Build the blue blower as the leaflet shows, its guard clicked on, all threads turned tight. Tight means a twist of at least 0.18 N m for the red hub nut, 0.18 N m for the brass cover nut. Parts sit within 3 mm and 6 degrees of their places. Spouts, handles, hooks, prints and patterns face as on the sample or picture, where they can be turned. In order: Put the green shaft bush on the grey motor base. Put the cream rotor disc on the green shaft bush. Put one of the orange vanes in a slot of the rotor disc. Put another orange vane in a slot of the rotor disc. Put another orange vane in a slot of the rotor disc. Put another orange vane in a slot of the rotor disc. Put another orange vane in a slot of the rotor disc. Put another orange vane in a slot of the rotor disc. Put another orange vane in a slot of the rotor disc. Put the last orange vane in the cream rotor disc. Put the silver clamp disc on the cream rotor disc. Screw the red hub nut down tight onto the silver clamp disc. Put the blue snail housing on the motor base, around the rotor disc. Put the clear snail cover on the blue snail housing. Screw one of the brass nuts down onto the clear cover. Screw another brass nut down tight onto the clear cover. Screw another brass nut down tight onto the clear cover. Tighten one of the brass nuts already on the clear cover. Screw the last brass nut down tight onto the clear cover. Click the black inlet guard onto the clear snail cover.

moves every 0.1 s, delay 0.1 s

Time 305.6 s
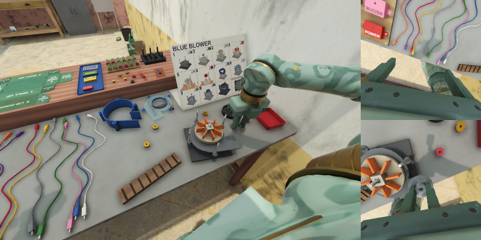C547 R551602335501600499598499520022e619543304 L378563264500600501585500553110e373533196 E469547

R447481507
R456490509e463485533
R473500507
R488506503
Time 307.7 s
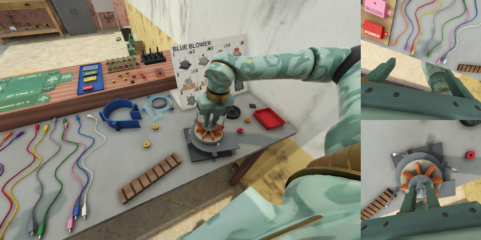C547 R528605338500600500598500520022e599539325 L378563264500600501585500553110e373533196 E469547

hold
hold
R500501500500500500511
hold
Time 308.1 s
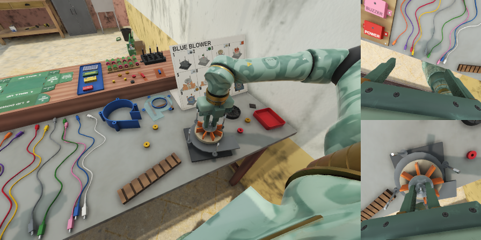C547 R528606338501600500598499520022e599540325 L378563264500600501585500553110e373533196 E469547

hold
hold
R500498500
R500488500
R501477499
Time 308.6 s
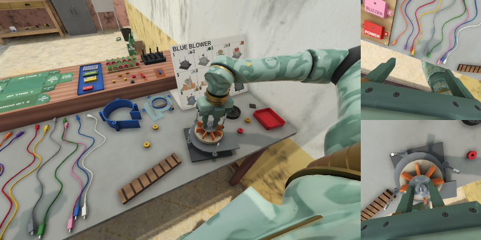C547 R528606338501600500598499520033e599540325 L378563264500600501585500553110e373533196 E469547

R506476498500498500500
R514482498500494500507
R532495498500487500500
R547509500500480500500
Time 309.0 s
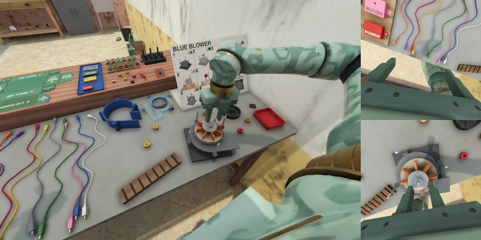C547 R531597338500600500597500524037e602538322 L378563264500600501585500553110e373533196 E469547

R554521506499476500500
R553529513500476500500
R548536519500476499500
R543539523500478499500
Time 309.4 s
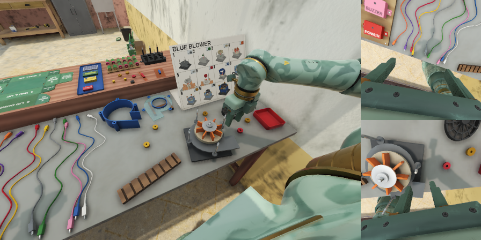C547 R553605341499600499584501554040e617543307 L378563264500600501585500553110e373533196 E469547

R533536523500482499500
R524531521501486500500
R515523515501491500500
R508513508501496500500
